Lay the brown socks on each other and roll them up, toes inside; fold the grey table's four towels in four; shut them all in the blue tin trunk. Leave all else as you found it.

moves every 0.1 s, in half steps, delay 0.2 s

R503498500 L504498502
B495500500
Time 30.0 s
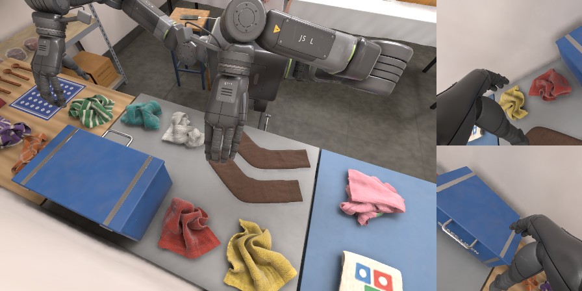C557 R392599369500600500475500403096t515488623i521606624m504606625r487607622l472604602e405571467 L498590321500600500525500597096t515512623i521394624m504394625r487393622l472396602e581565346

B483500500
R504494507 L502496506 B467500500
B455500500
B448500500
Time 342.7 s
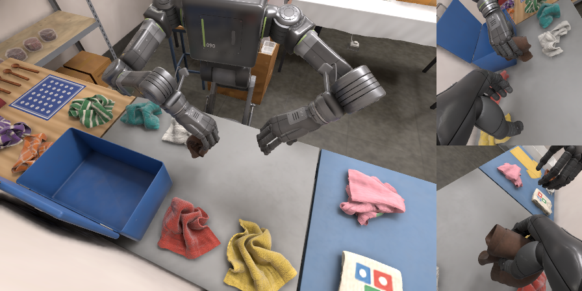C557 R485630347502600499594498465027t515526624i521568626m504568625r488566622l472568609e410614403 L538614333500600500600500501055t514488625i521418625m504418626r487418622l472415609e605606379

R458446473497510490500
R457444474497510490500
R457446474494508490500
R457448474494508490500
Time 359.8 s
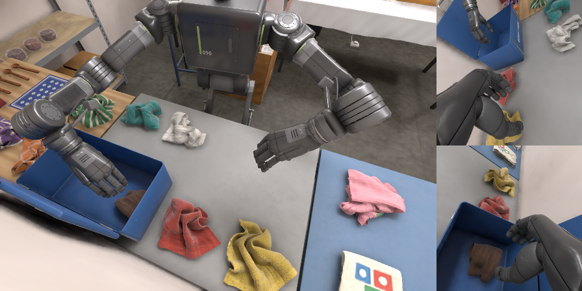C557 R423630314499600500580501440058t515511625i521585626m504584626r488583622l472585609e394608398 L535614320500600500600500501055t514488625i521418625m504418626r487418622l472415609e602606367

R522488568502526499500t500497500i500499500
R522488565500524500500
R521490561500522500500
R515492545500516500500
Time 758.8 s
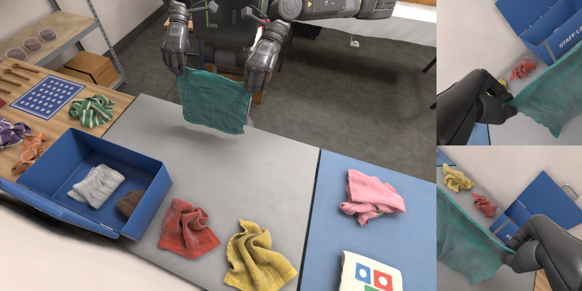C557 R468605398497598482482482403001t514536625i517552626m504551626r487547622l472549609e431516479 L522606378491598485550518585000t514461625i519448626m505449626r487452621l473451609e615565426

hold
hold
hold
R498502501e495504494 L498502501
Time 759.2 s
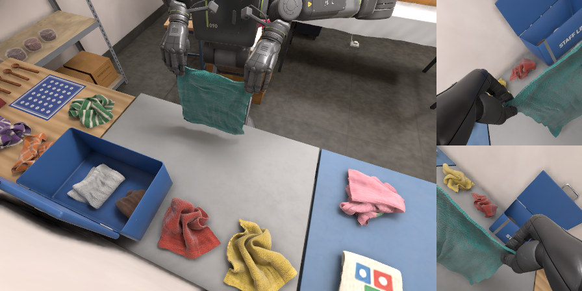C557 R468606398497598482482482403001t514536625i517552626m504551626r487547622l472549609e431516479 L522606378491598485550517585000t514461625i519448626m505449626r487452621l473451609e615565426

R497508500e487510488 L497506500
R496514498e483514480 L497514497
R495520497e482516476 L496520495
R496522495e484518472 L496522495
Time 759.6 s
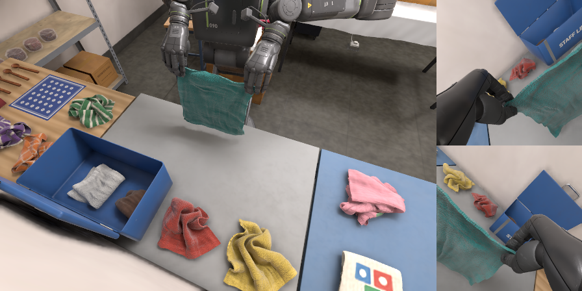C557 R468607398497598482482482403001t514536625i517552626m504551626r487547622l472549609e429518477 L522607378491598485550518585000t514461625i519448626m505449626r487452621l473451609e615566426

R496524493e481522469 L496524493
R494522487e476528466 L494524487
R490522479e467534462 L490522479
R486520472e463540460 L488518474
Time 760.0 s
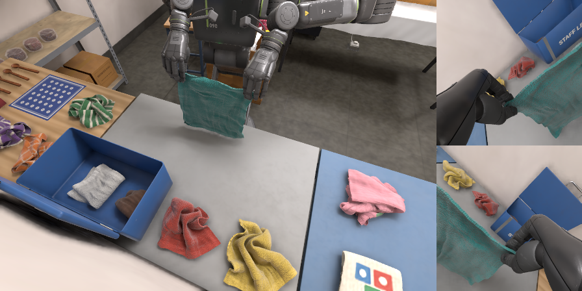C557 R467612396497598482482482403001t514536625i517552626m504551626r487547622l472549609e426520472 L522612376491598485550517585000t514461625i519448626m505449626r487452621l473451609e615567425

R487518469e462542462 L484516469
R484518466500500500500e464544465 L484516466
R485518468e466546466 L485518468
R485520468e467548468 L487520466
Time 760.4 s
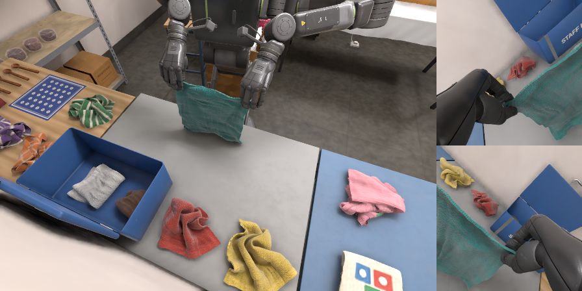C557 R465616390497598483482483403001t514536625i517552626m504551626r487547622l472549609e419528464 L519616370491598485550517585000t514461625i519448626m505449626r487452621l473451609e612568422

R485520468e468548469 L487520469
R485524468e471550469 L487524469
R487526469e472552471 L487524469
R487528469e474554473 L485526468
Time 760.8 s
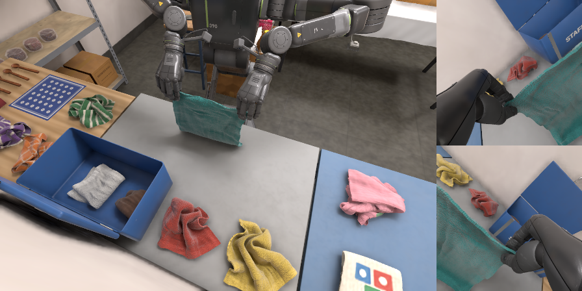C557 R462621383497599483482483403001t514536625i517552626m504551626r487547622l472549609e413538458 L517621363491599485550517585000t514461625i519448626m505449626r487452621l473451609e608569418

R487528469e485544476 L487528469
R485528468e486544478 L487528469
R487528469e486546478 L487528469
R487528469e490542479 L487526469
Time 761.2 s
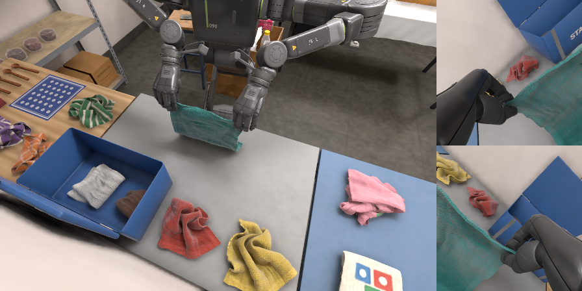C557 R460627375497599483482483403001t514536625i517552626m504551626r487547622l472549609e408550451 L514628355491599485550517585000t514461625i519448626m505449626r487452621l473451609e603572413

R485528471 L488528471
R488530471 L488530471
R488530471 L488530471
R488530471 L488530471
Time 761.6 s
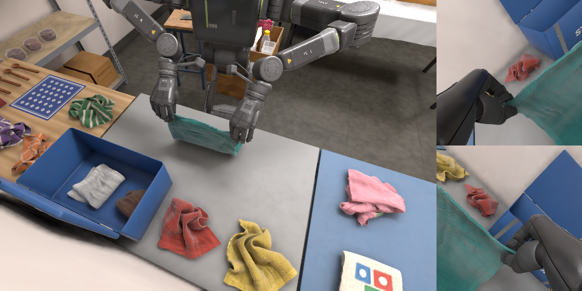C557 R457633369497599483482483403001t514536625i517552626m504551626r487547622l472549609e407556448 L512633349491599485550517585000t514461625i519448626m505449626r487452621l473451609e599574411

R488530471e503534482 L488528471
R489526472e494546484 L488526471
R489524475e498538486 L489524475
R490518482e501528489 L491518481
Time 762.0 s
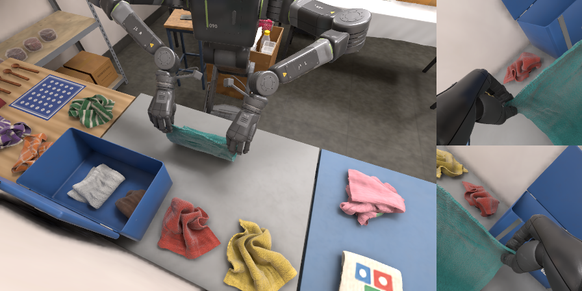C557 R455640363497599483482483403001t514536625i517552626m504551626r487547622l472549609e407562444 L509640343491599485550517585000t514461625i519448626m505449626r487452621l473451609e594577407

R494510490e503516492 L494510490
R497502497e502508496 L497502497
Re505502496
hold
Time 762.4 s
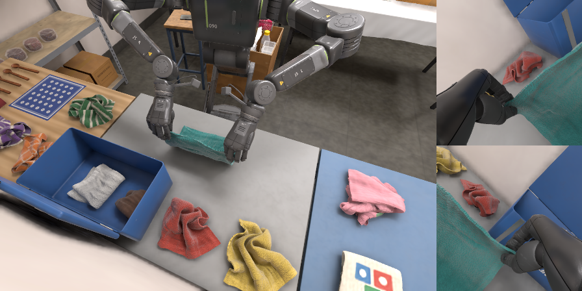C557 R454643359497598483482483403001t514536625i517552626m504551626r487547622l472549609e407567442 L508643339491598485550517585000t514461625i519448626m505449626r487452621l473451609e591580405

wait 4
L501496502
hold
R501498502
hold
